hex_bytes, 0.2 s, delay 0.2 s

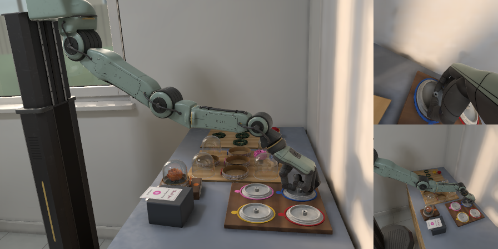R 330 529 972, 0 100 0, 88 0 -47, 8, tips 22 34 129, 24 69 131, 8 53 81, -13 50 72. Base. Camera 550, -2 27 96, 100 8 0

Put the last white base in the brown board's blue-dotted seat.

7FF7FD7C9800800800D9E7FF8177FD8097D48007F38008228017F381E800800800
